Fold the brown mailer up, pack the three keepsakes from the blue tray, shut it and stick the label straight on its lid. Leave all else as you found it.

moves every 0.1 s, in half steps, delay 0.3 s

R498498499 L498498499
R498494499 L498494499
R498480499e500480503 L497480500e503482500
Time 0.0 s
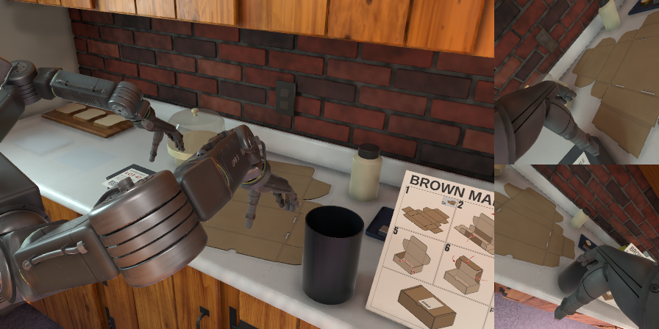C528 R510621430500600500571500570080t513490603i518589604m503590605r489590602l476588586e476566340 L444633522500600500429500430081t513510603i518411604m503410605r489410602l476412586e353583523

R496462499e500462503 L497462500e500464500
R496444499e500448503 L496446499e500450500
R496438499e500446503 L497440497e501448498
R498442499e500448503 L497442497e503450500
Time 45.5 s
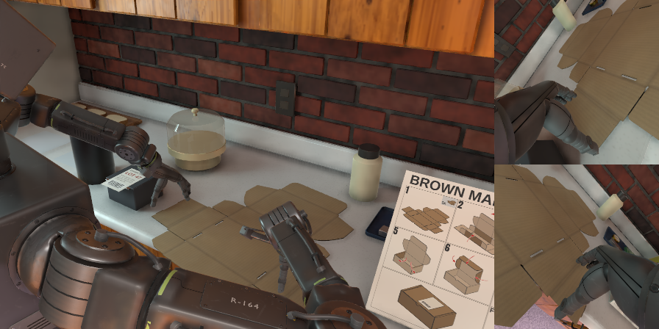C528 R523659428496600494546507588080t513489603i517585605m503589606r489590602l476588586e528608333 L450659502493600496413492452081t512508604i518413605m503412605r490412602l476413586e363586494

R476500462520458495500 L564496466500548494500t500483501i500507501m500504500l500503502
R473500462520458495500 L565496468500546494500t500498500i500501500m500502500l500499500e564498502
R469502463520458498500 L565496468500546494500t501487500i500508500m500506500l500502501e562504500
R449512465523460498500 L564496466500546494500t500509499i500498499m500501500e565510497
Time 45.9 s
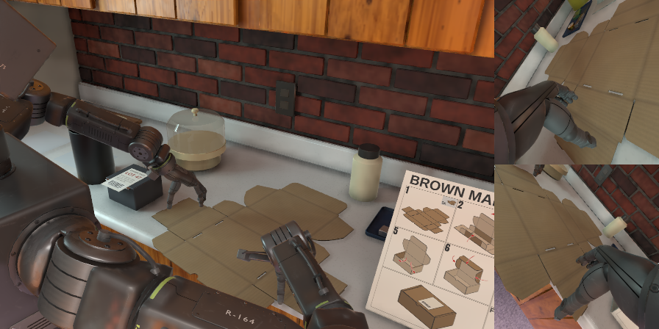C528 R520659422500600504525496597080t513489603i517585605m503589606r489590602l476588586e526605324 L460659497493600498403493475072t513502605i517418606m503417605r490418602l477416588e370586495

R427524467525462501500 L564496466500546494500
R401536468530466503500 L562496468500546494500
R384542470532468506500 L562496468500548494500
R372548473534468507500 L560498467500548494500
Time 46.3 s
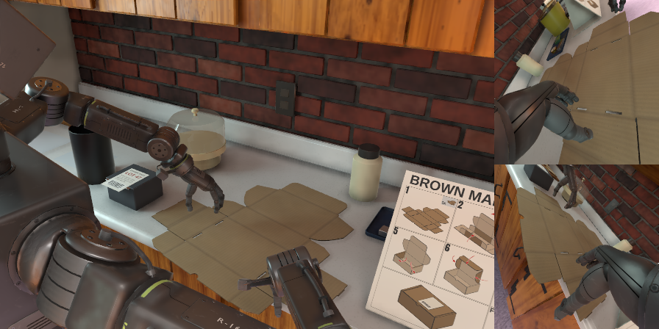C528 R515660416499599517499483599080t513489603i517585605m503589606r489590602l476588586e523602314 L472658491496600499400496504057t513492605i517424606m503421605r490419602l477418589e381586495

R371550474532468509500 L557504470500544494500
R391550491528480507500 L541524479499532496500
R416550506522494507500 L523546487500518497500e536538486
R432554521518508505500 L509558495e525534488
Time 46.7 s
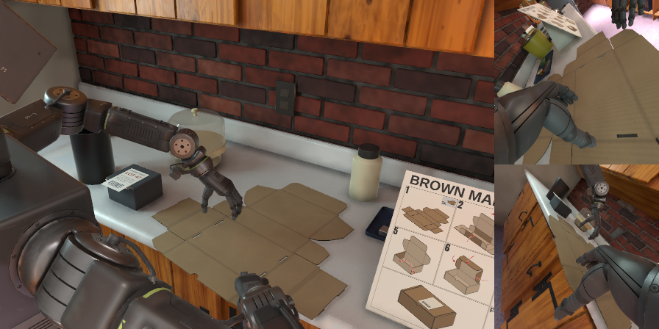C528 R496667412492593535480464591080t513489603i517585605m503589606r489590602l476588586e519605309 L484658485498600500406498533070t512502605i517420605m503420605r490419602l477419589e392592494

R439562534518518505500 L500554497
R443568544517524504500 L497544500
R456560556514526503500 L496536498
R469546566511524503500 L497530500
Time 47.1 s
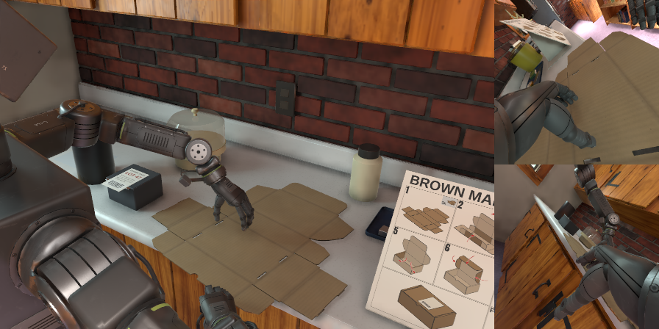C528 R478677413486586550476448582080t513489603i517585605m503589606r489590602l476588586e507628306 L490666483500600500411500546070t512502605i517420605m503420605r490419602l477419589e400600491

R484532577510524502500
R495514578507522502500 Lt501499500
R503488562 L496524501m500498501
R508464541501508499500
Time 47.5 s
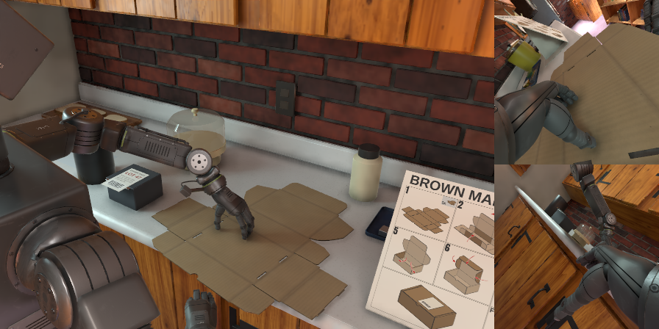C528 R471686424492580559489440580080t513489603i517585605m503589606r489590602l476588586e488648310 L490670482501600500411501546070t512503604i517420605m503421604r490419602l477419589e401602490

R511446527e523500519 Li501499500m501497502
R515436522497502500500 Lt502498501
R513422518490500501500m500502499
R516412518482500501500r500502499 Lt502497501
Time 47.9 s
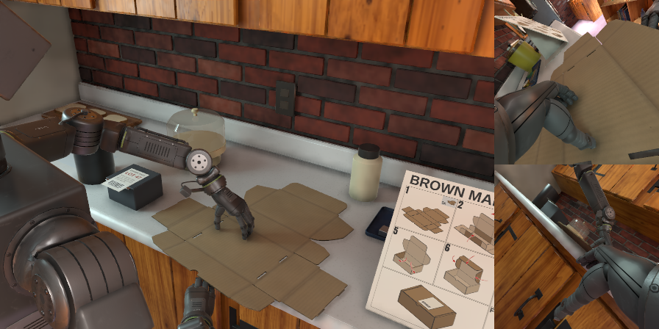C528 R472684434497579562496438579080t513489603i517585605m503589606r490589602l476588586e484654316 L490670482501600500411501546070t512503604i517420605m503421604r490419602l477419589e401603490

R524412524472500499500r500504499 Lm500496502
R534422534462500497500r500503499 Lm500495502
R547440549456498497500m500499500l498506497 Li499500500
R555462558455498498500l497507496 Lt502497500m500495502
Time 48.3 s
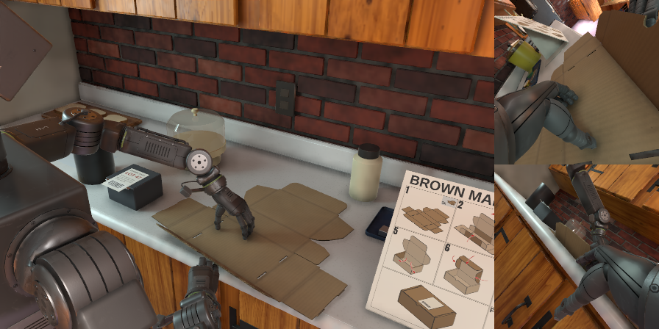C528 R474671437498583556497444583080t513489603i517585605m503590605r490589602l478583588e495650322 L490670482501600501411501546071t512503604i518419605m504421604r490419602l477419589e401603490

R555484561458498498500r499502499l496507496 Lt502497500
R551504556462500500500l497505497 Lm500495502
R542516546469500499500r497506498l499502499 Lt502496501m500495502
R531520534475500499500l501499500 Lm500495502
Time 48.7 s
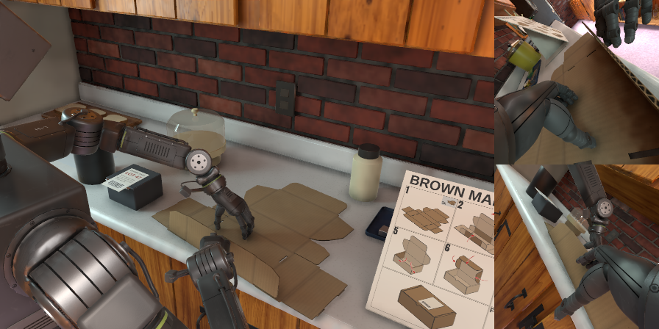C528 R482662444499594533496467594080t513489603i517585605m503590605r492587603l477587586e508644341 L490670483502600501411501546071t512503604i517419605m504420605r490419602l477419589e401603490

R522518521r496508498l501498501
Lm500495502
Rr494512498l500499501
Rm499502501r492513498 Lt505498500m502495501
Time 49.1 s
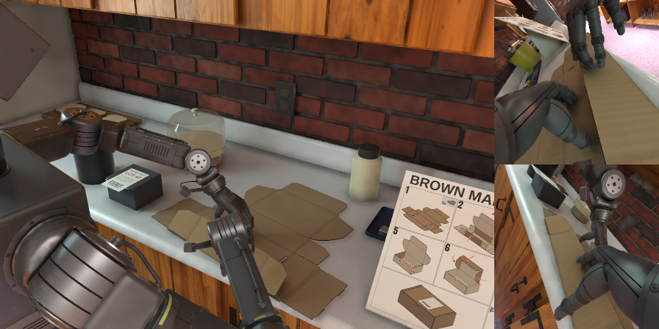C528 R487663450500599517495483598080t513489603i517585605m504589605r494584602l476588585e511641352 L490670482502600501411502546070t511502604i517419605m503420605r490419602l477419589e401603490

Rm498502501r492514498l500500501
Rm499502500r491515497
Rm499502500r491516496 Lt505499501m502496501
Rm499502500r490517495 Lm503497501
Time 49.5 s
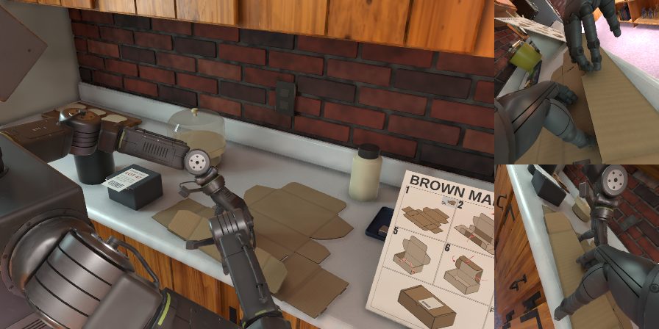C528 R488663451500599517495483598080t513489603i517586605m504589605r494584603l476587586e511642352 L490670482502600501411502546070t511501604i517419605m502418606r490419602l477419589e400603490

Rr490517495 Lt506499501
Rr489518494
R497504494504502502500r488518494 Lm503497501
R479488474520502504500m500500499r488519493
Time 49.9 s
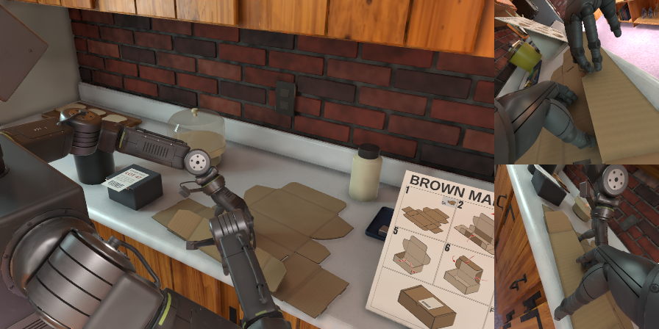C528 R488663451500599517495483598080t513489603i517586605m503590606r493585603l477586587e511642352 L490670482502600501411502546070t511501605i517419605m502418606r490419602l477419589e401603490

R474474453530502503500r488516493 Lt506500500
R480466440530502503500m501499500r493507495 Lm502499501
R502468434521504502500r502496502
R527470435513506502500r507489505 Lm500499501
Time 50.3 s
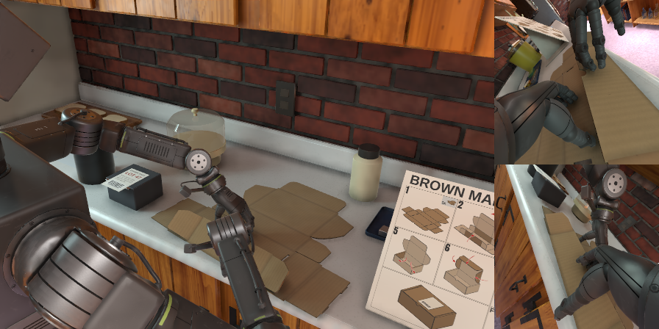C528 R486662448500597524495476597080t513489603i517586605m503590605r484601599l477586587e510643344 L490670483502600500411501546071t514501605i517419605m504418605r490419602l477419589e401602490

R545472437507506502500r508489505 Lt503500500
R554472440503506500500r506492503 Lm500499501
R543478452503506500500 Lt503499501m500499501
Rr502498500
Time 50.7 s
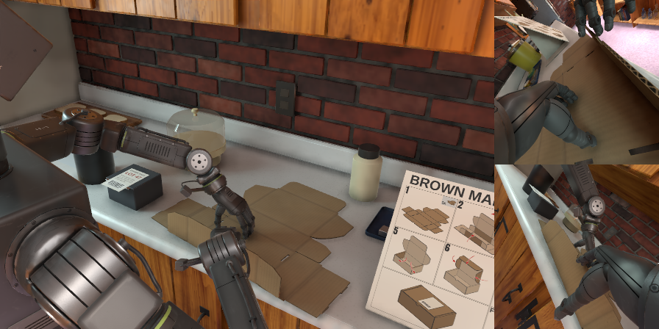C528 R487656437500593536498464593080t513489603i517586605m504589606r485596600l477586587e511638328 L491670483502600500411501546071t514502604i517419605m504418605r490419602l477419589e401603490

R509496492 Lt503499501m500499502
hold
Lm500499502
R499500501 Lt503499500
